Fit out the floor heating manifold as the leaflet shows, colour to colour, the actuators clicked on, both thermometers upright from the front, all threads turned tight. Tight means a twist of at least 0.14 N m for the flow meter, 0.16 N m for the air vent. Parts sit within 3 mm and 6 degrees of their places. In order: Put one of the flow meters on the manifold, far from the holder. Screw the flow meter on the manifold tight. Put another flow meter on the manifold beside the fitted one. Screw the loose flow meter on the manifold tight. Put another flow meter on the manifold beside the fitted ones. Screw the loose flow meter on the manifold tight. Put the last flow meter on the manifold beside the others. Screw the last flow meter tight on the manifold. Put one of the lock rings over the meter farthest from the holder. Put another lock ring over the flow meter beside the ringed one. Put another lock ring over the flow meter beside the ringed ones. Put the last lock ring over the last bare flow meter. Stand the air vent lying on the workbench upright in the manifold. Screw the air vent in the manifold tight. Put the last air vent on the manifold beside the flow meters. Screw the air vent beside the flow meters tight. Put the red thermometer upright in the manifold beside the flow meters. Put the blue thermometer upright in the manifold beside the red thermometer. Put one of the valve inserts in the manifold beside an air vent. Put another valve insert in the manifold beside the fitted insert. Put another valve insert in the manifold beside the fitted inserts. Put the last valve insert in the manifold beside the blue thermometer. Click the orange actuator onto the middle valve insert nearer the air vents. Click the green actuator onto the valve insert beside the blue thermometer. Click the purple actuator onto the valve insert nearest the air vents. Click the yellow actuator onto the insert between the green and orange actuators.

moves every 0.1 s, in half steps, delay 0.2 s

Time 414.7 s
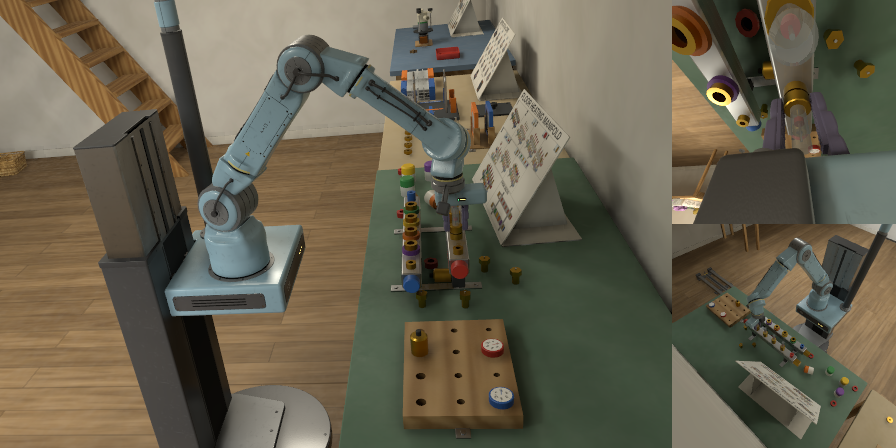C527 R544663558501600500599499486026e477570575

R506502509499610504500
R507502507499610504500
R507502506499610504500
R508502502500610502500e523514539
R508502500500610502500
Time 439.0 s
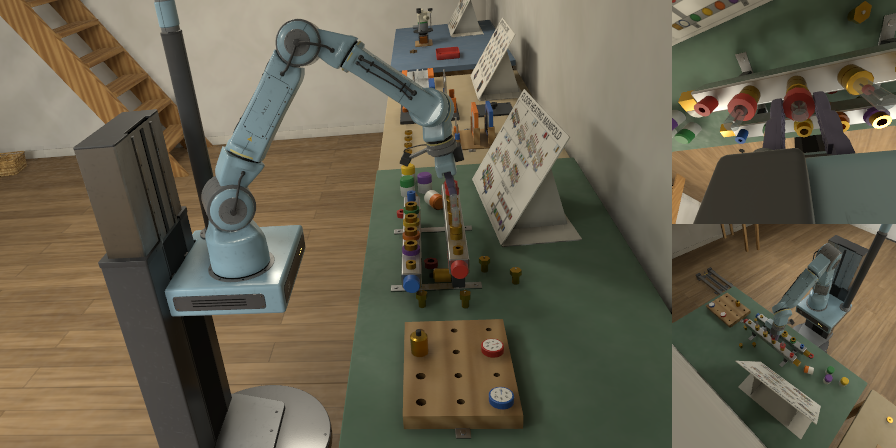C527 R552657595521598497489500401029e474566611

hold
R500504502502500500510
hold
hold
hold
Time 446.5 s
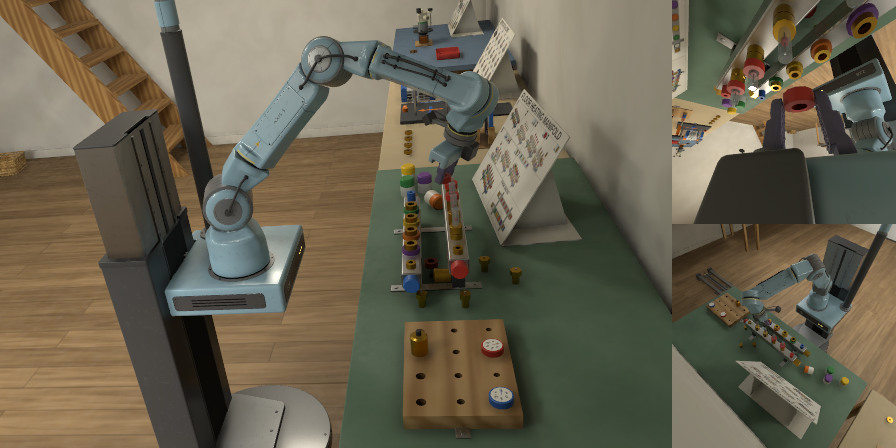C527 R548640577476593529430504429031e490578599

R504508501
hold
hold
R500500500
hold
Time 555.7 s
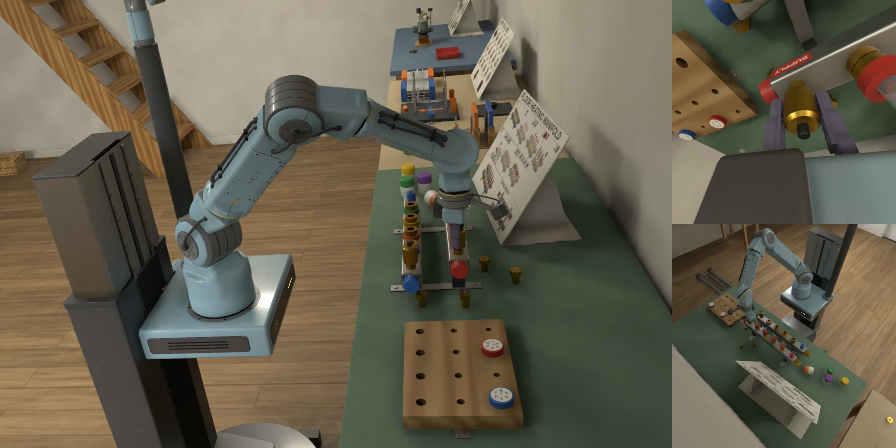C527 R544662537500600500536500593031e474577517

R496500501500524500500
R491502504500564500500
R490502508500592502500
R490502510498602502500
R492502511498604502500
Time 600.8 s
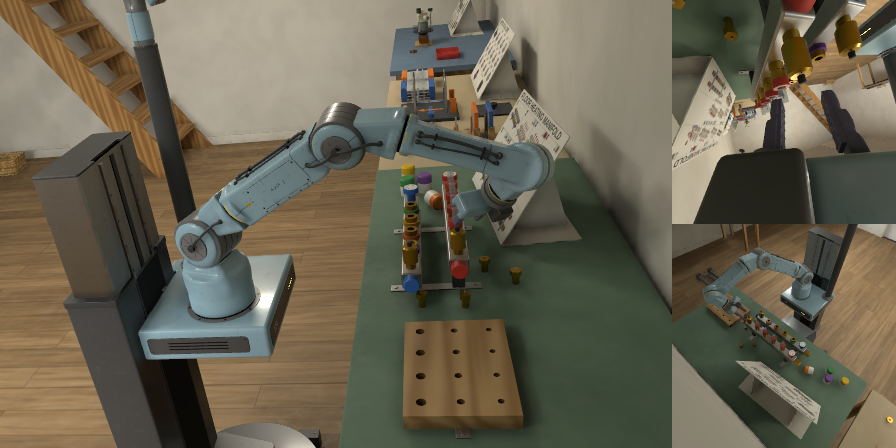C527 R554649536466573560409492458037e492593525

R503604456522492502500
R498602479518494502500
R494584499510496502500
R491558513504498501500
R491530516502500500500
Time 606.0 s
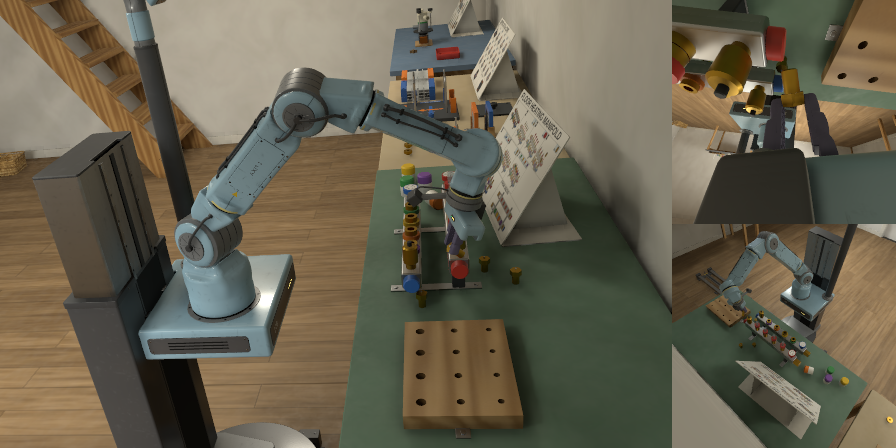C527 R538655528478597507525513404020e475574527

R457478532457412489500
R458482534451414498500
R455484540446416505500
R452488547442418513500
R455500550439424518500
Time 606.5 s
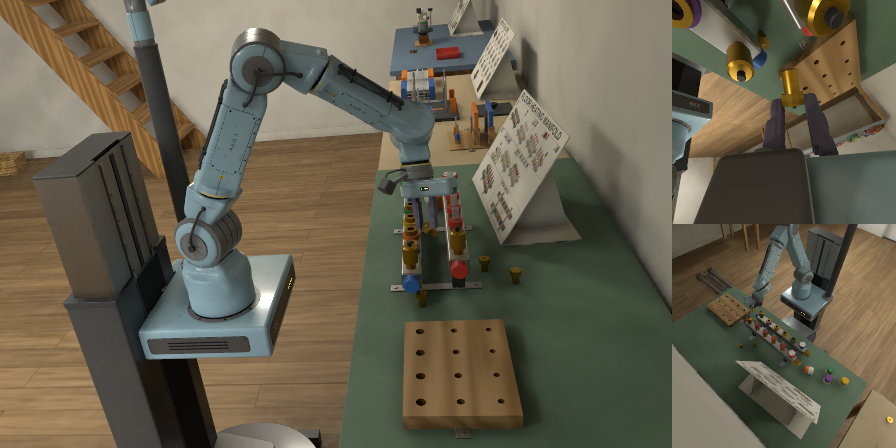C527 R526649537505592461588477459020e457558544

R470524549438434522500
R488544540445448521500
R502548523462468515500
R507536506480484506500
R506520499493494503500
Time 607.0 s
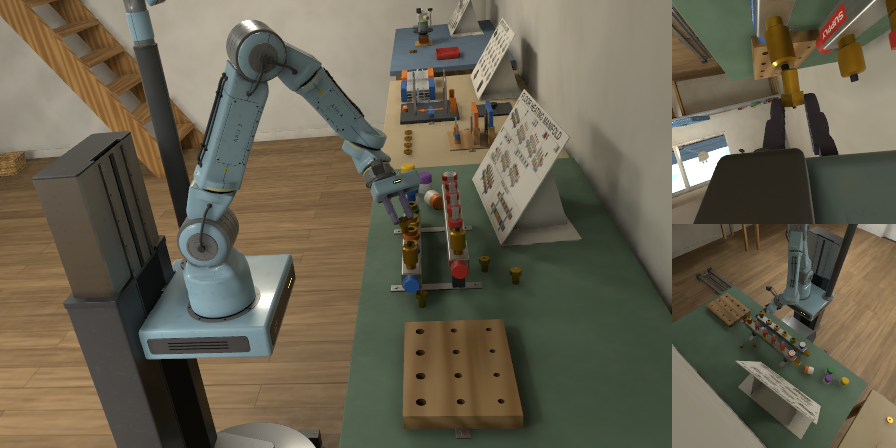C527 R517653550530563428594494533020e458558559

hold
hold
hold
hold
hold
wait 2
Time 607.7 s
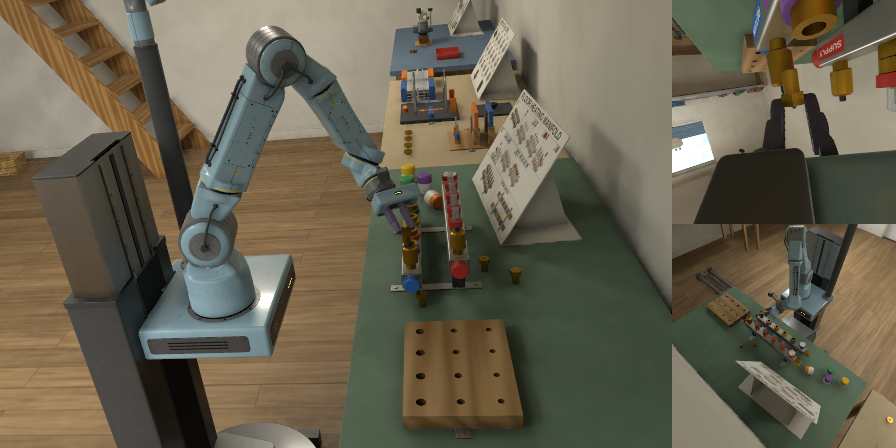C527 R518658551533557425592500540020e464562562

hold
R505502513
R509506526
R510508531
R507508524
R506508520e516510503
R505506515
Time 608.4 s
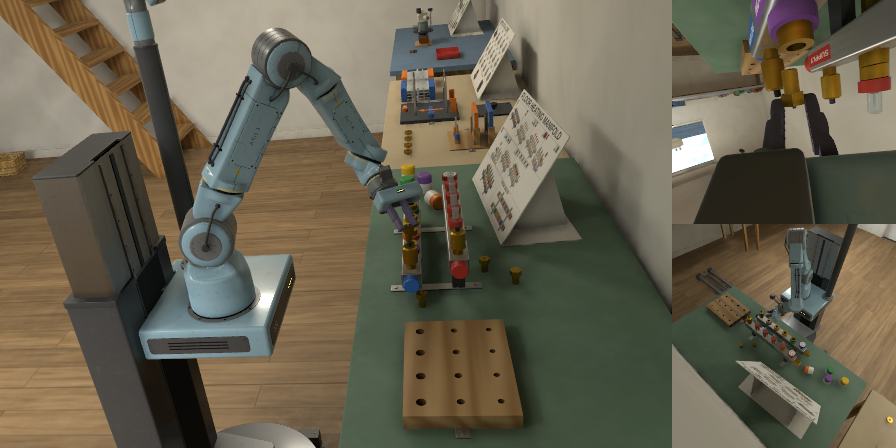C527 R520659556533557425592500540020e467563564

R504506509
R503508507
R502516502
R500520500
R498514500
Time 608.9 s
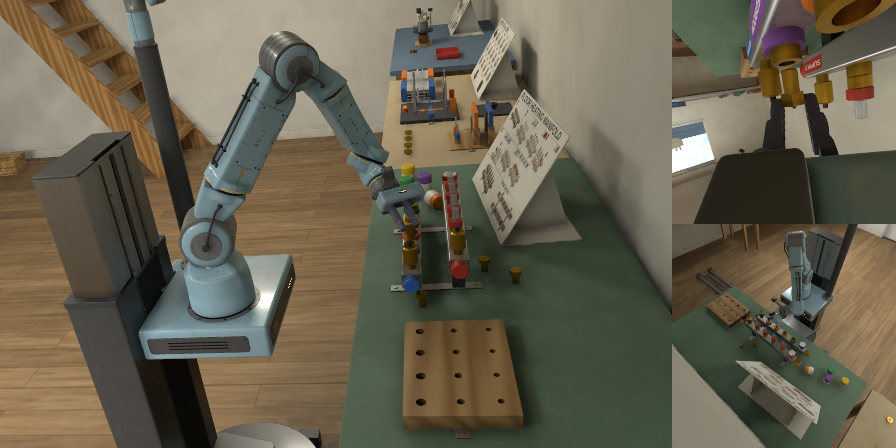C527 R521661559533557425592500540020e470566565

hold
hold
hold
R500510500
R500520500
R500522500
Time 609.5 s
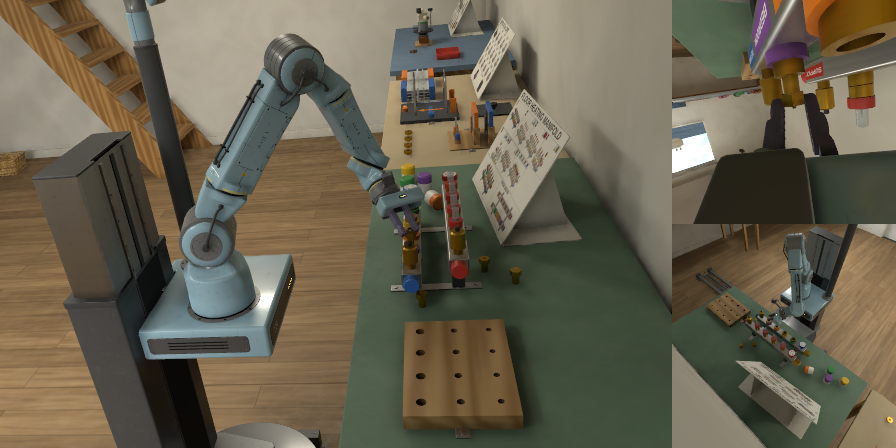C527 R521664559533557425592500540020e472567565

R500518500
R500510500
hold
hold
R500504500500500500510
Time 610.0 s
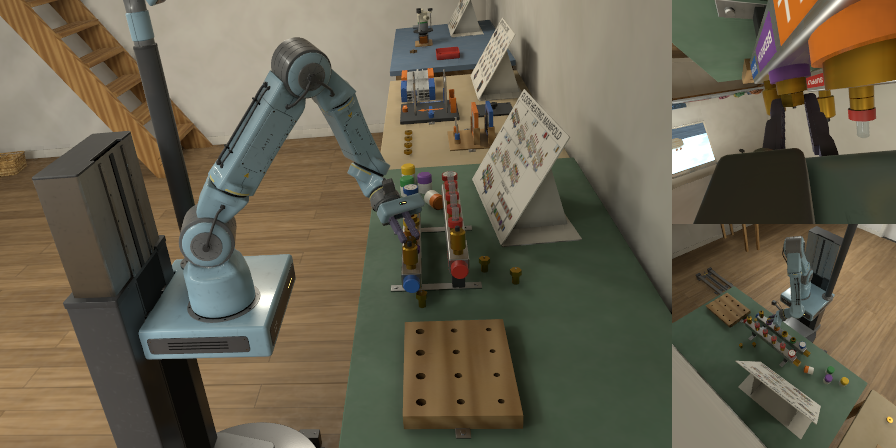C527 R521668559533557425592500540020e475570566

R500504500500500500509
hold
hold
hold
R496498499
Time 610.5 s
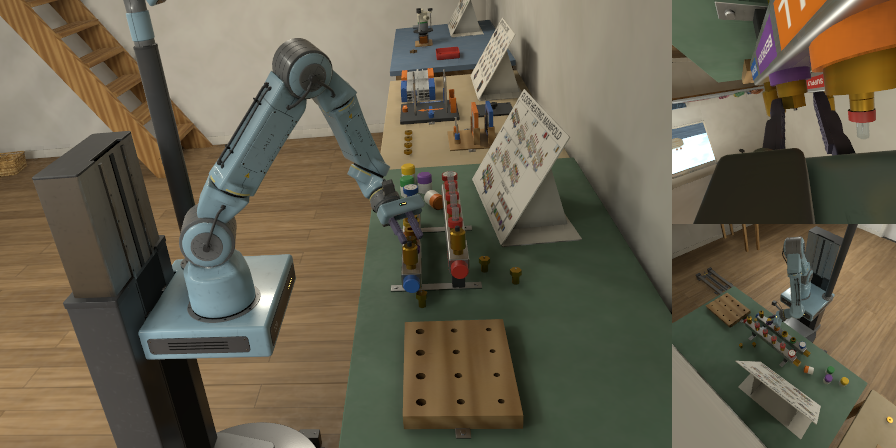C527 R521668559533557425592500540030e476570566

R495488497
R496472499
R501458496511508496500
R504454491527520485500
R509456477546536477507
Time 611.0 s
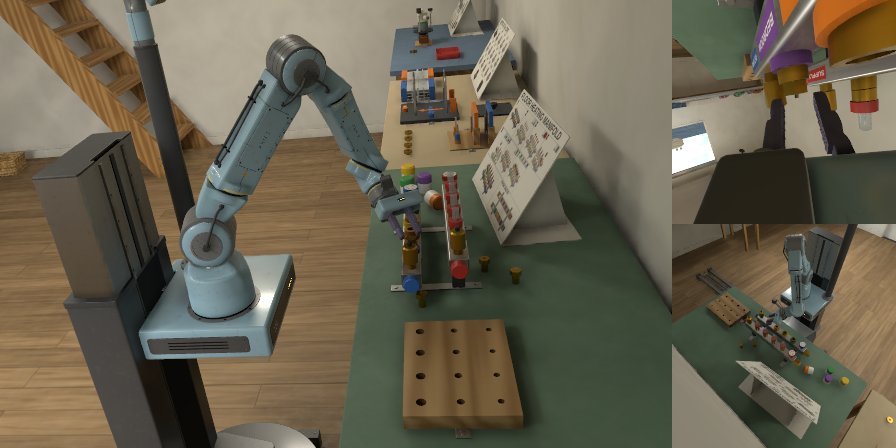C527 R520664559533558425592499540030e473568566

R513464464559550471500
R519474455565562470500
R520486453568570475500
R519496455565574482500
R517502456562578488500
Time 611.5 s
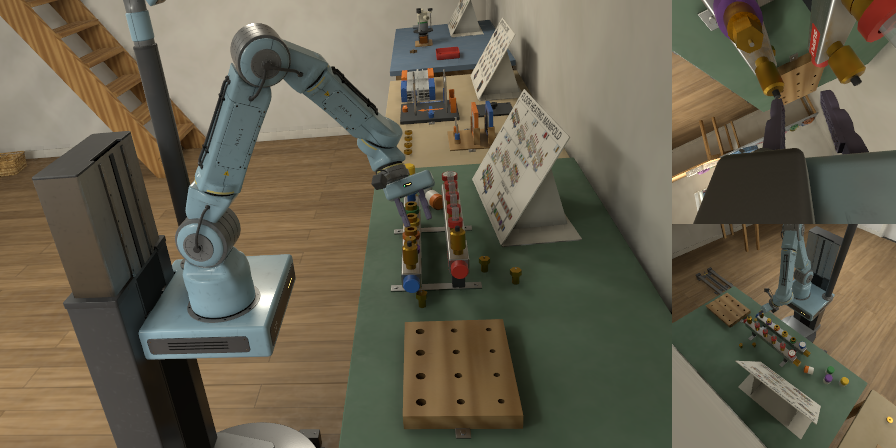C527 R523654550522583449594468488037e458559552

R517506458558582495500e508514430
R516510460554584505500
R516514462553586513500
R513516466549586520500
R513518464545586528500
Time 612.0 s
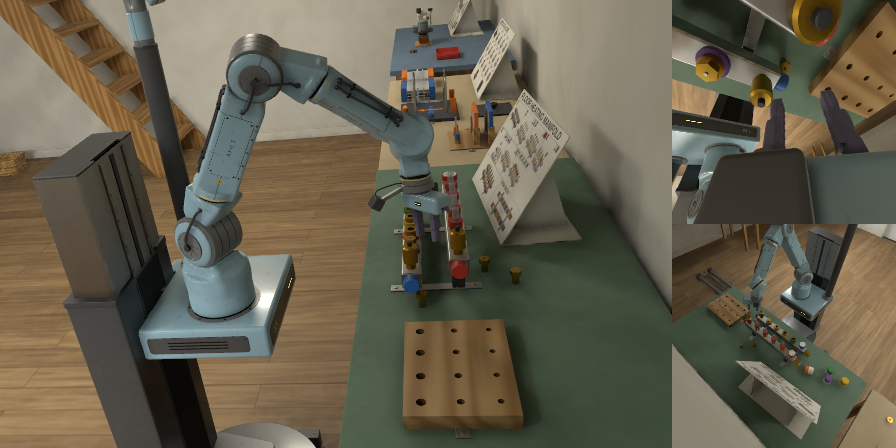C527 R528656538503600492551491414037e458561535

R513522466542584537500
R513528468538582544500
R513532468534580552500
R510538471531574559500e553576441
R507546477528570565500e554584444
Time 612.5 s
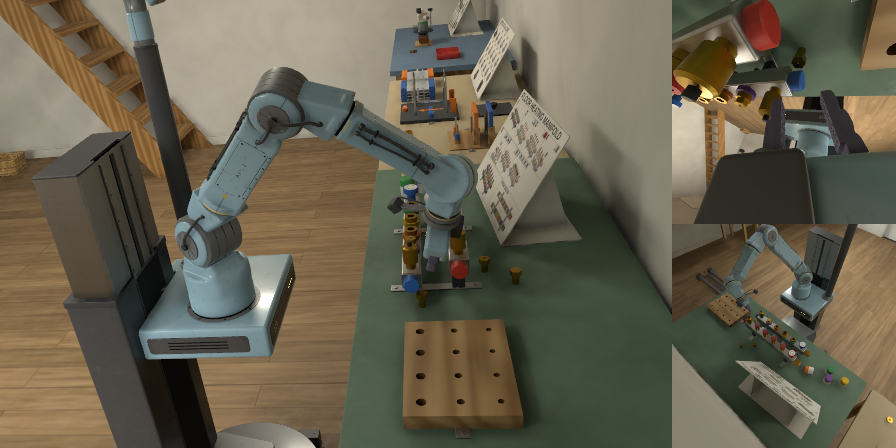C527 R531662529484591538468531410037e468573517

R505556485525562568500
R501564496523554570500
R496560507516538554500
R490544518508520530500
R490524518504508513500
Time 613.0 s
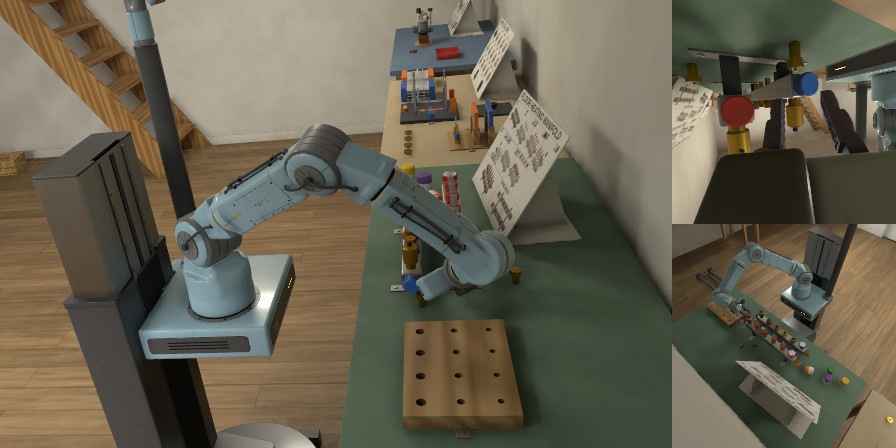C527 R533677525469562572411507455037e483596504

R496510509
hold
hold
hold
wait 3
R496506511500486500496
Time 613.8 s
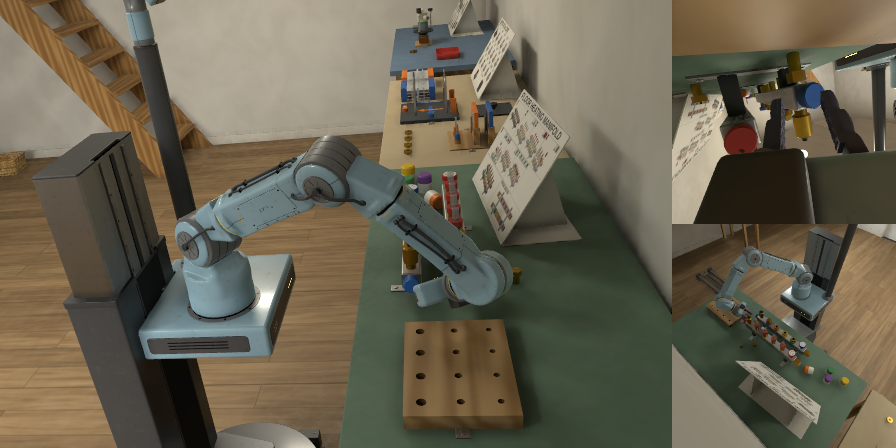C527 R531681528468557575408500460037e486601503

R491514523500472500500
R490520531500478500500
R486520528
R483518523
R486516518
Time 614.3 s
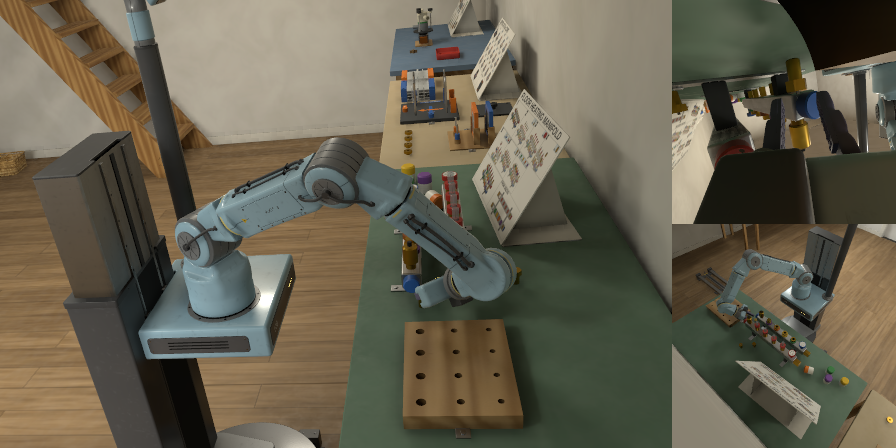C527 R529684532458557570414500448033e489603506

R490508508
R496502501500500500467
hold
R500500500
hold
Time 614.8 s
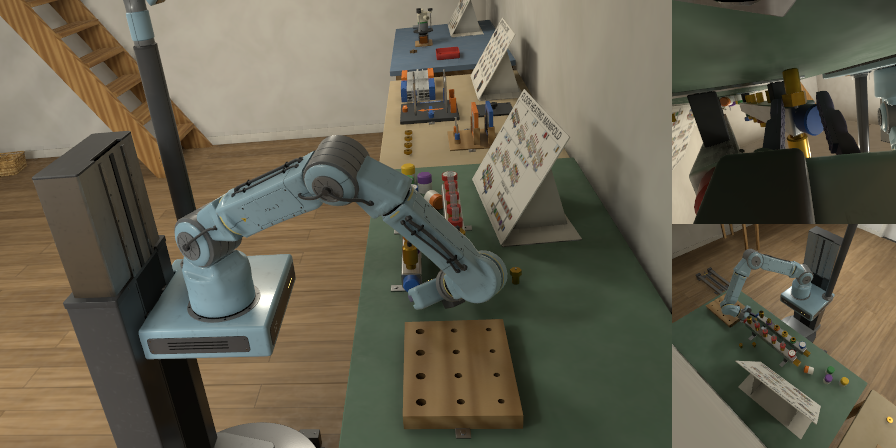C527 R527687535458557570414500448030e489603507

hold
hold
hold
hold
R506490491
R512480482
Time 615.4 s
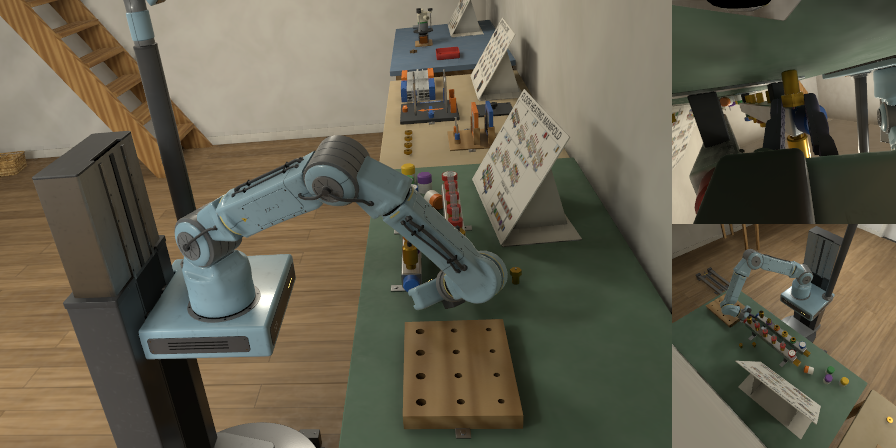C527 R527687535458557570414500448020e489603507

R514472472
R519468467
R522466462
R522462464499498496500
R514450480495482474500
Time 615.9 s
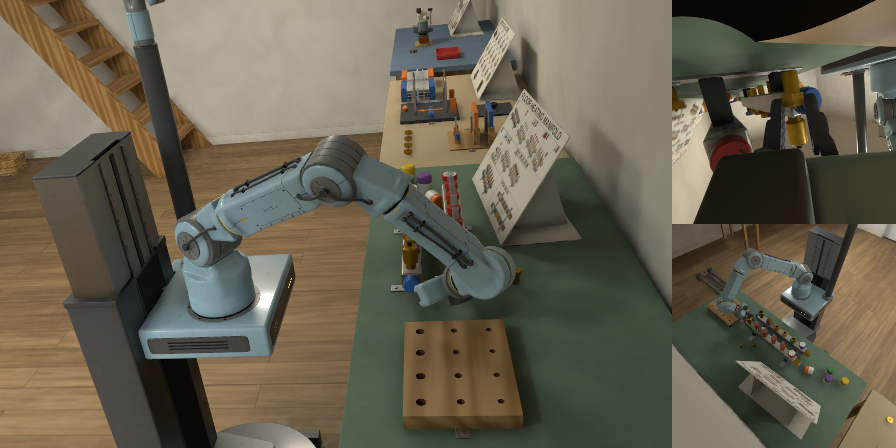C527 R530681530458558570414500448020e489603505

R506440501491464451500
R495440524486446436500
R489448535483434431500
R485456542480426435500e441412549
R485464542476420438500e440420553
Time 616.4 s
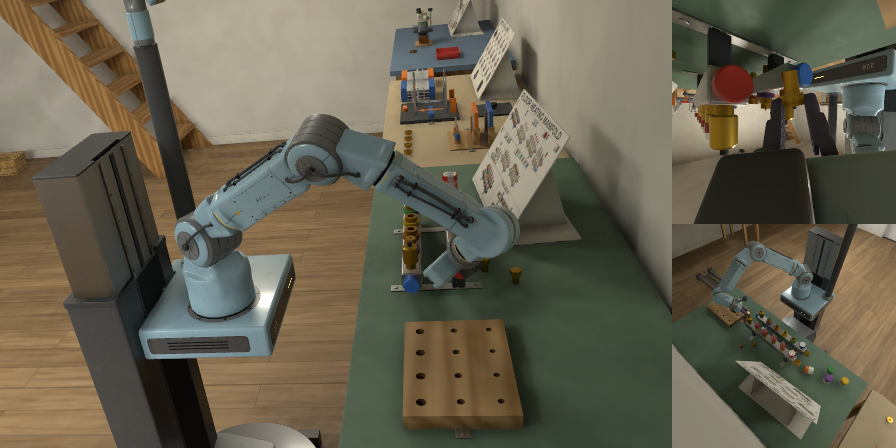C527 R533668527463575555434521428020e482590509

R485470542472416447500e447430559
R487472542468412455500
R486474540464410464500
R486476540460410474500
R485478542455408481500
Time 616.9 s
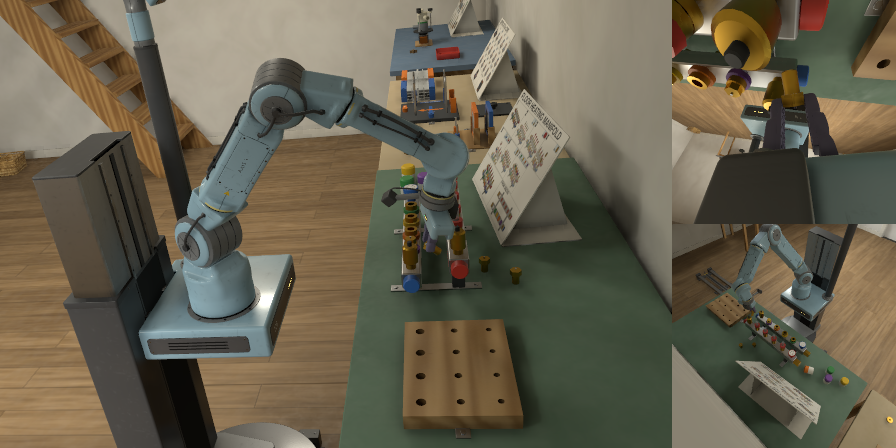C527 R529658539484598512518515403020e467569525

R485480544451412490500
R483480545447412498500
R482482549442414505500
R481486553436418514500e502496560
R481492555435426520500e519506557
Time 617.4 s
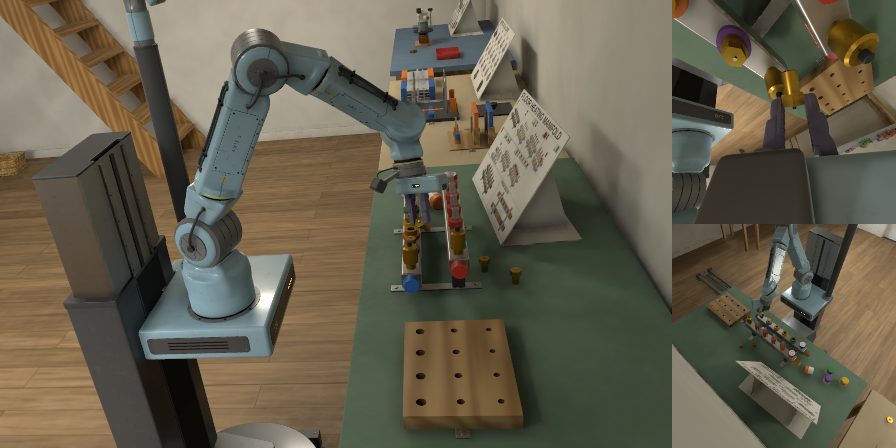C527 R525652550508593465585475454020e458559544

R481510555436432526500
R481526553438442526500
R489536535455464520500
R495538513475480511500
R498524500491492504500
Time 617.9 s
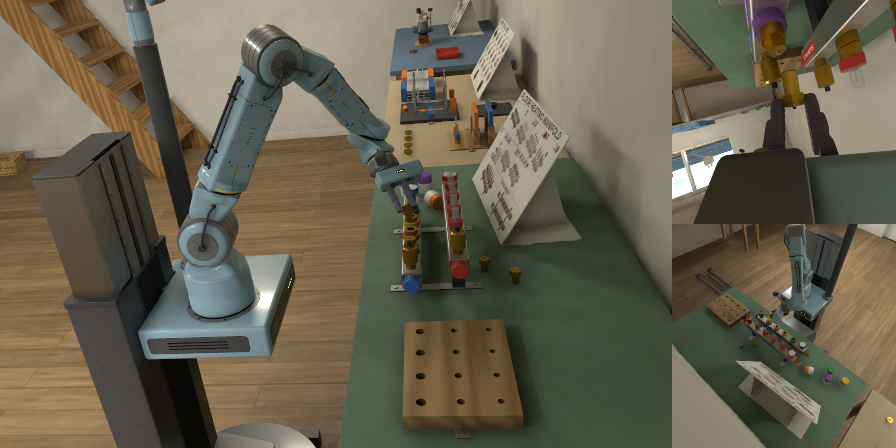C527 R520653566530564429594491532020e464562562

hold
hold
hold
hold
hold
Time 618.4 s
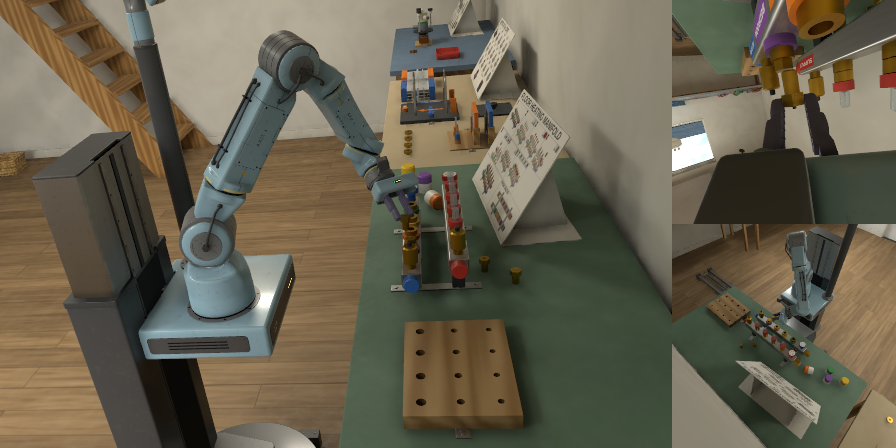C527 R519658567534557425591500541020e470566566

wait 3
R507502516
R512506531
R512508533
R509506526
R508506522
R507508518
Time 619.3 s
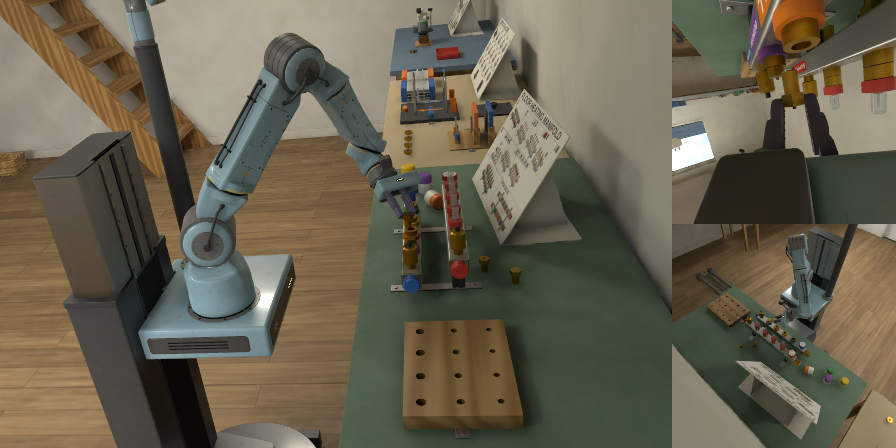C527 R521659572533557425591500541020e472568569

R504506511
R503506507
R502514502
R500520500
R500516500
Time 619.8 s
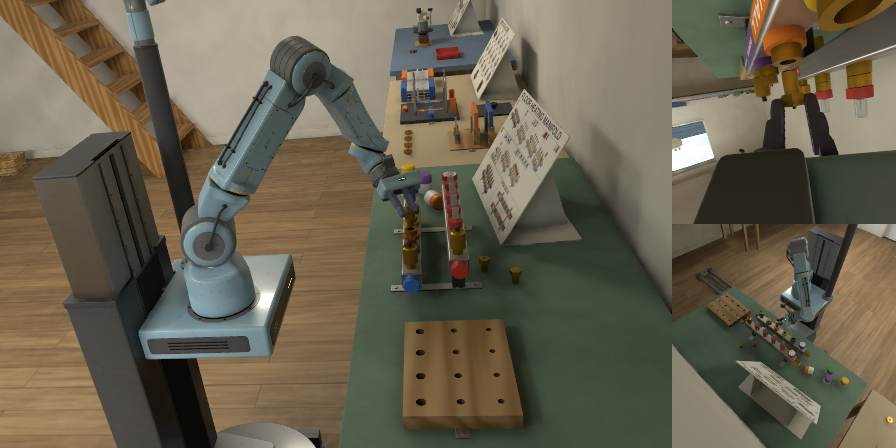C527 R523661576533557425591500541020e475570572

hold
hold
hold
R500510500
R500520500
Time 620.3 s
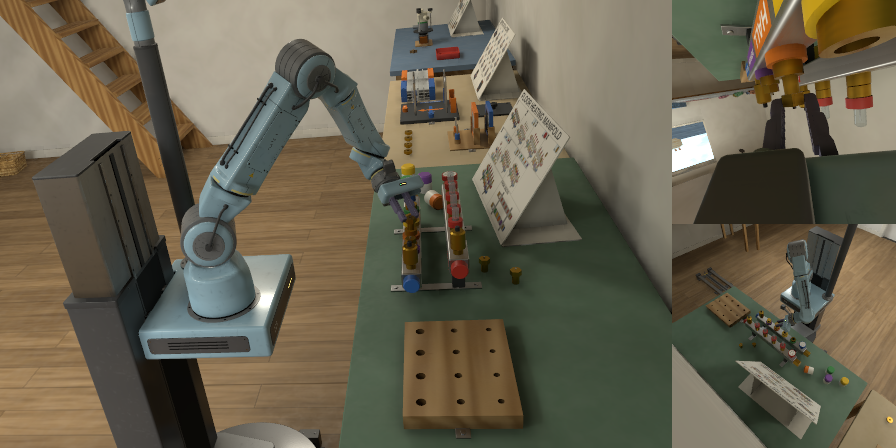C527 R523664577533557425591500541020e477572572

R500522500e518516500
R500518500
R500510500
hold
hold
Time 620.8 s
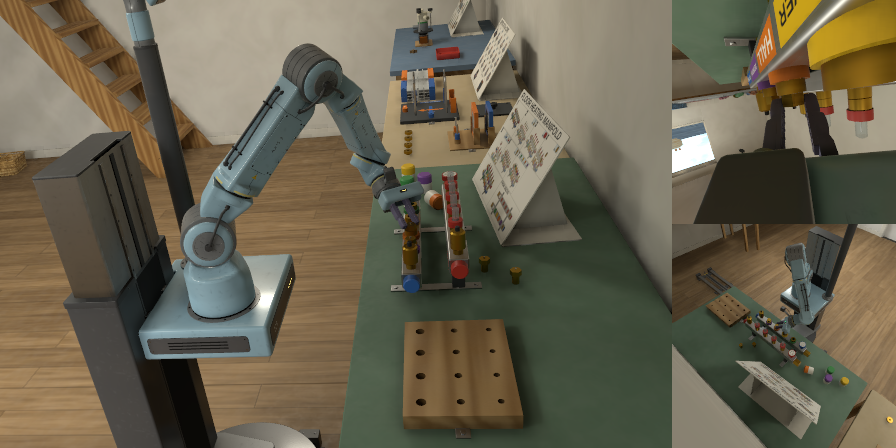C527 R523668576534557425591500541020e480574572

R500502500500500500510
R500502500500500500509
hold
hold
R498500500
R496500499
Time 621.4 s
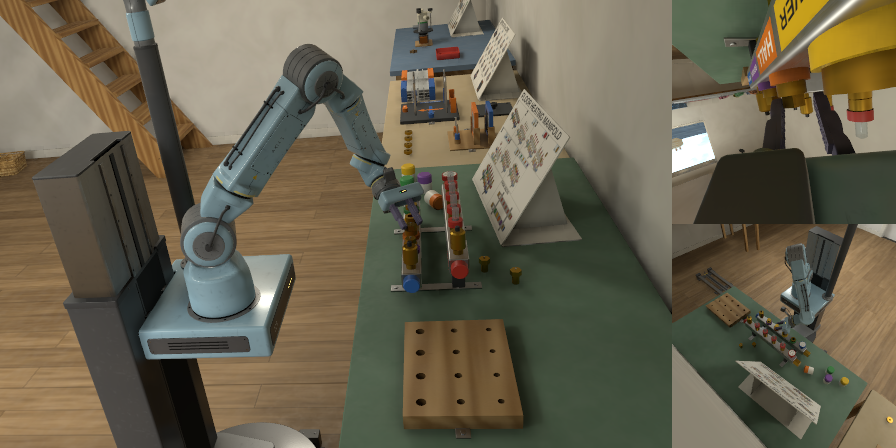C527 R523668576534557425591500541030e480575573

R496490497
R498470498
R502452498507506495500
R509438498517516487500
R527430489529530475507
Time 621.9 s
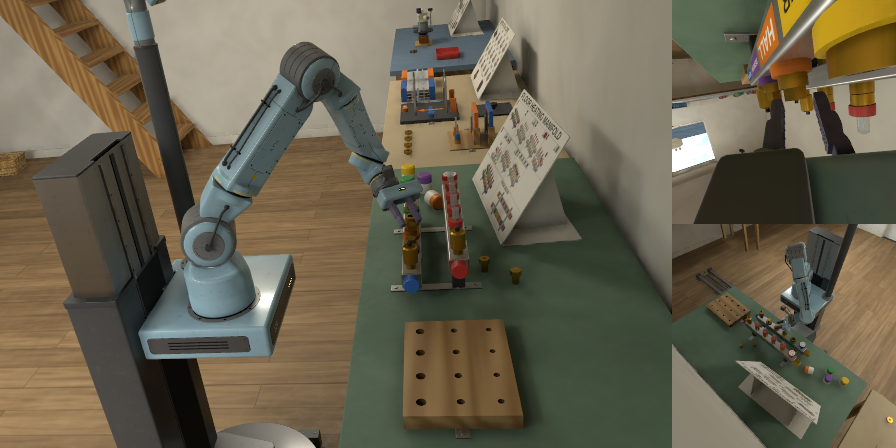C527 R522665576534557425591500541030e478573572

R552426476544546462500
R572440466552558455500
R586460460556568454500e508502440
R592482459556576456500
R588500459555578462500
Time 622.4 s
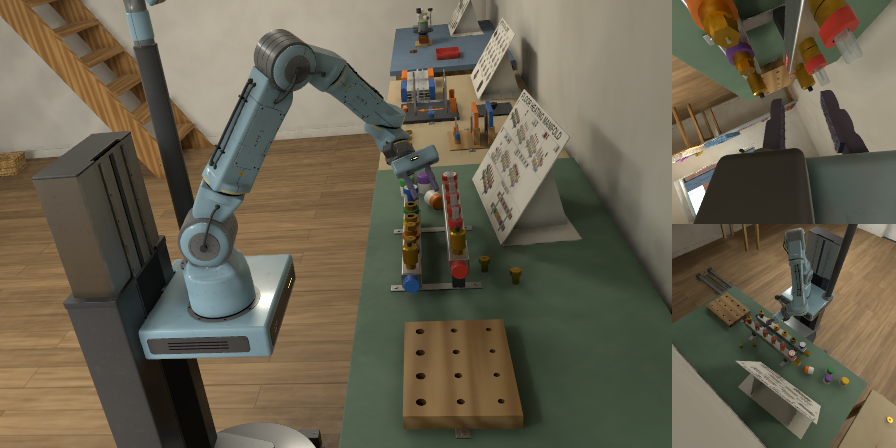C527 R532647571528572436594466503037e468564561

R585510462551582468500
R581520463548586473500
R581532463547590477500
R581540463544592482500e564568456
R578552465541592490500e569582459
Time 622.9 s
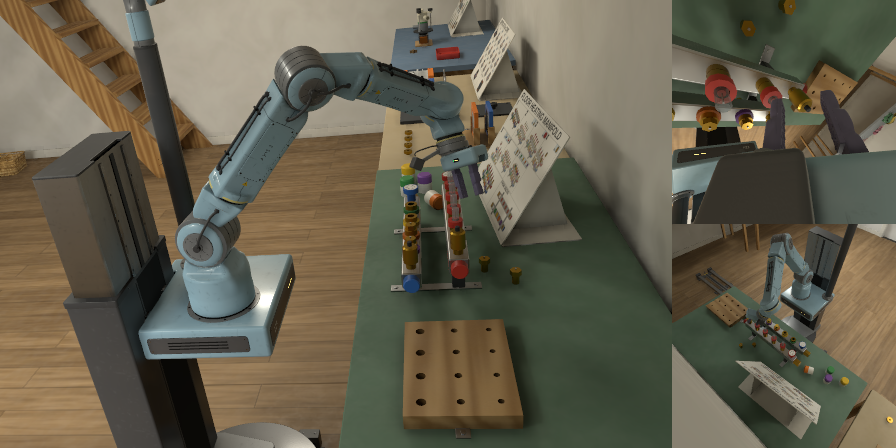C527 R556647560516591461547458422037e479573548

R576570468540594496500
R563584472535588499500
R545594480528574504500
R524586491518552504500
R511564498508526502500
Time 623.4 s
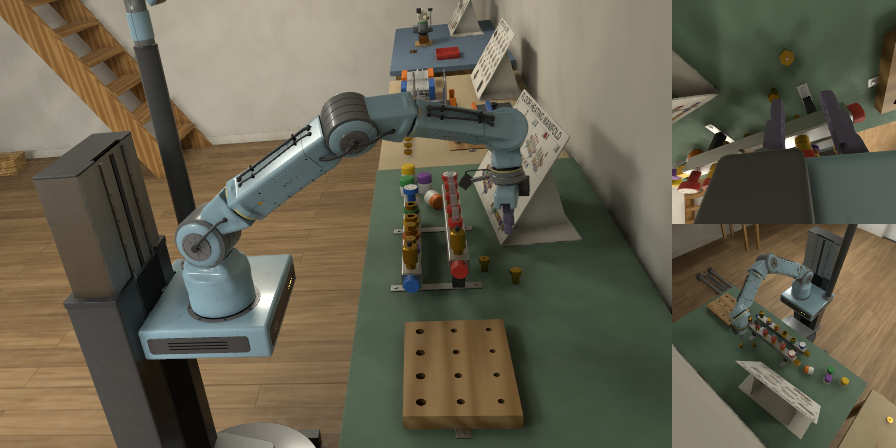C527 R577664551504600491462493408037e498595538

R500538500504510501500
R498516500
hold
R500498500
hold
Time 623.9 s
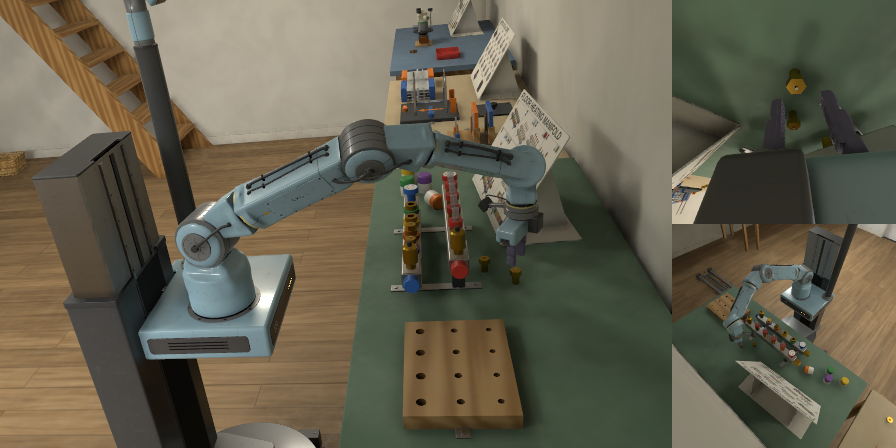C527 R580679550500600500440500420037e503606535

hold
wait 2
R498504502500480500500
R495510503500462500500
R495514503500468500500
R496514501500480500500
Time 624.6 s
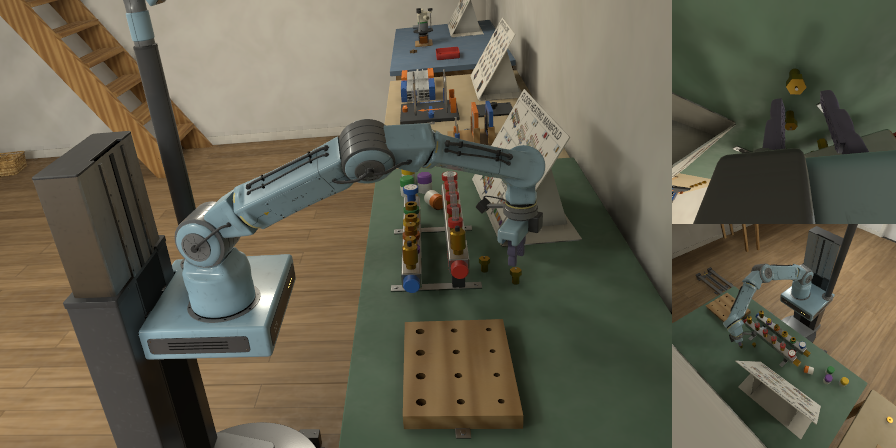C527 R580679550500600500449500414037e503606535

R498522500500490500500e504512489
R500532500
R500536500
R498528500
R498514498
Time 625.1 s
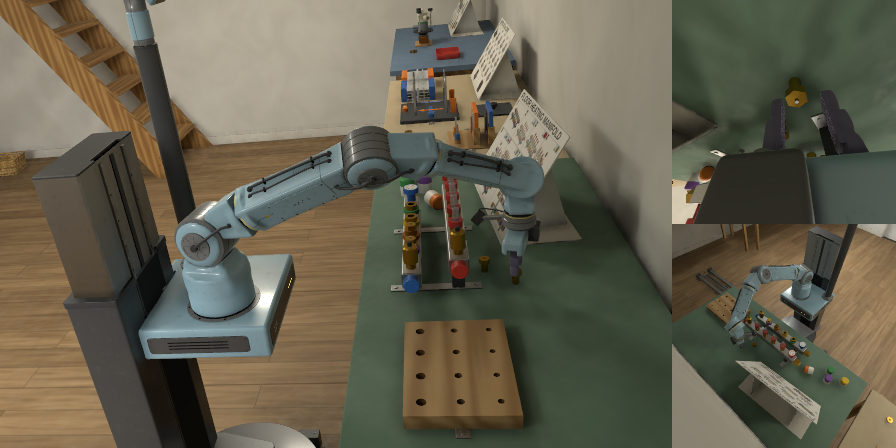C527 R579686550500600500461500408037e504608533

R499506496500500500463
hold
hold
hold
hold
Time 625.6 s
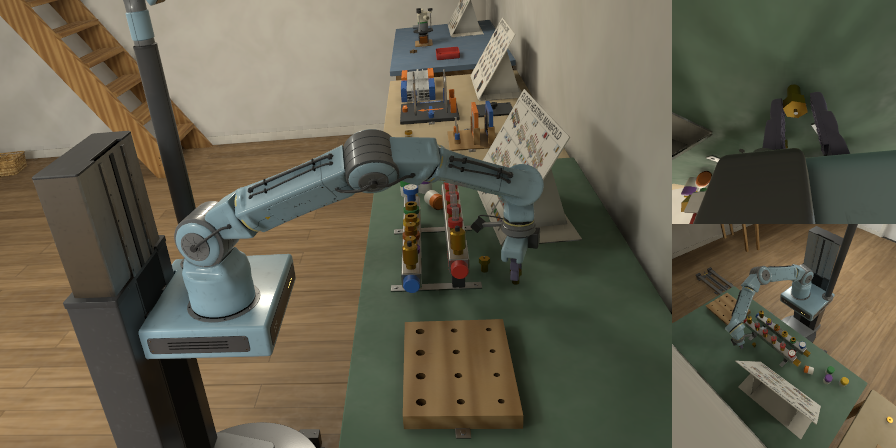C527 R579689549500600500461500408022e505610533

hold
hold
hold
R500484500
R500468500
R500448502
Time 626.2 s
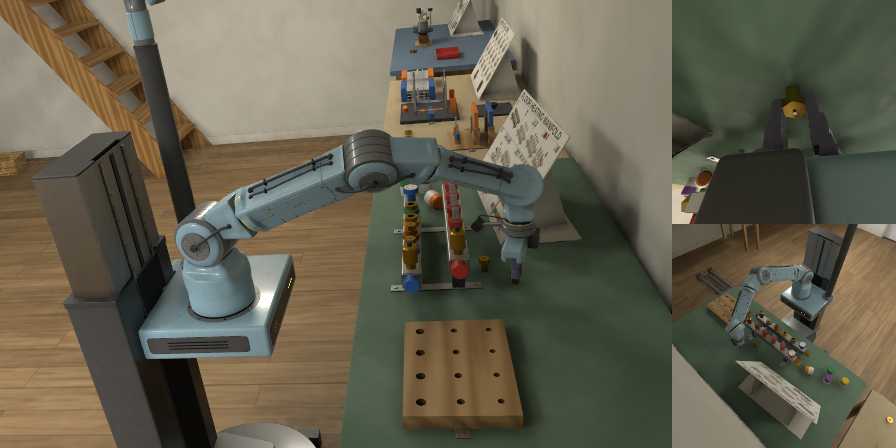C527 R579688549500600500461500408020e505610533

R497434504500498500500
R492408509500494500500
R483388515500492500500
R470384527500490500500e463438511
R458390538500488500500
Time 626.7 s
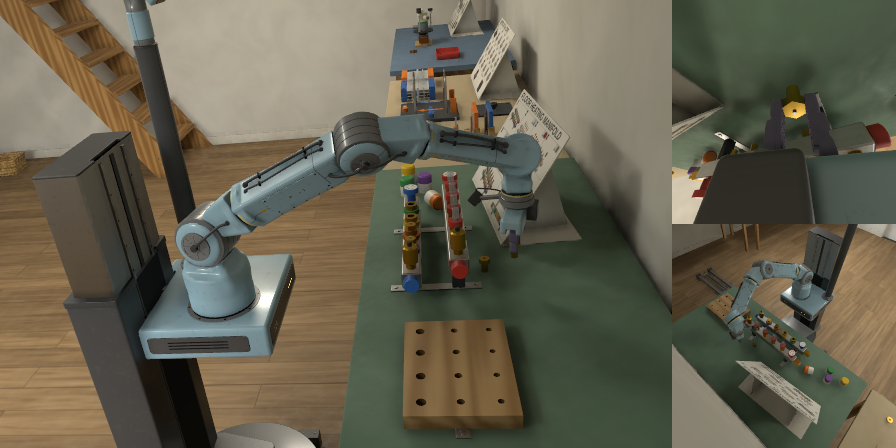C527 R578669551500600500463500407020e501602535

R445406552500488500500
R429420567500488502500
R417440577500488502500
R410462582500486500500
R408486583500486500500e446448516
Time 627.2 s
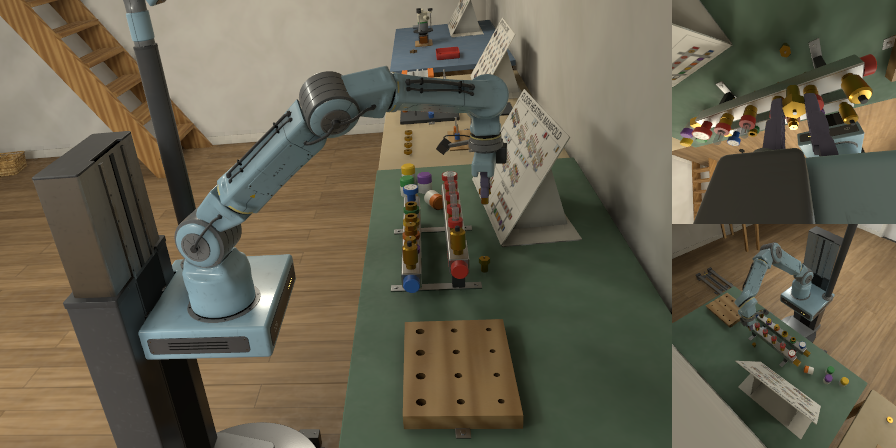C527 R563643565500600499473499404020e488582539

R407506585502488502500
R410528580502490502500
R410544580500490500500
R425560567500492500500
R443572552500492502500
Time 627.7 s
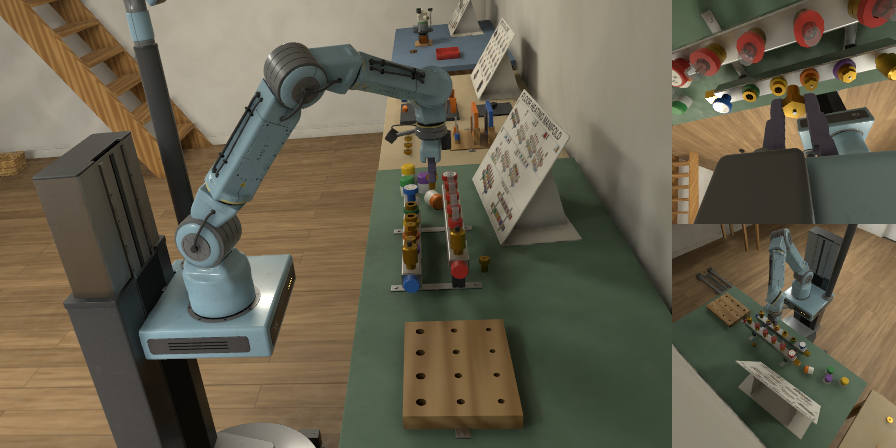C527 R537644588500600500485500401020e474569545

R467568530e521514508
R487548512500498500500e520514500
R496526501
R500508500
hold
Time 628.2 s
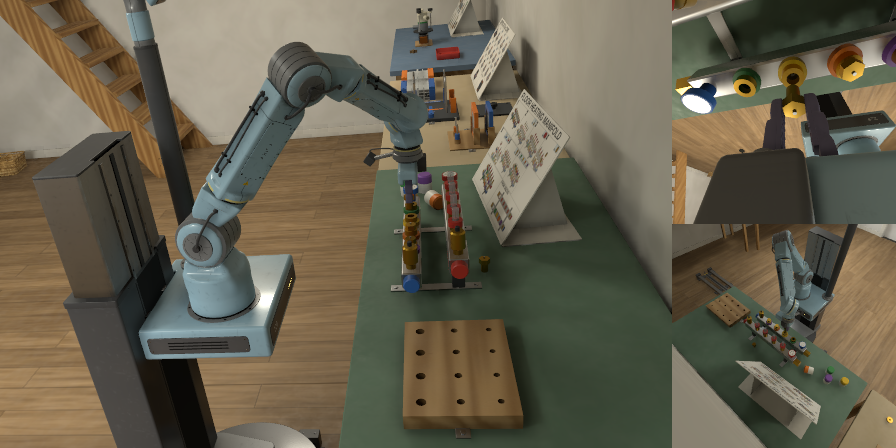C527 R527660598500600500490500401020e475569549

hold
hold
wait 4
R500508498
R501516496
R503522496
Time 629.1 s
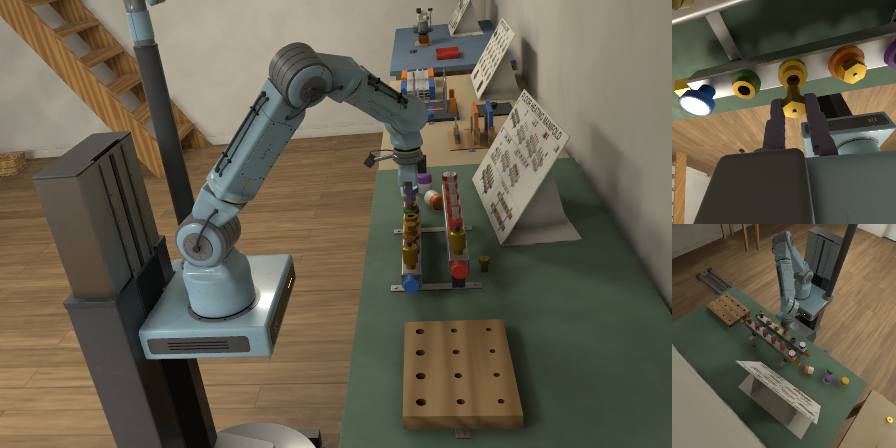C527 R527661597500600500490500401020e476570549

R500522498
R500514500
hold
hold
hold
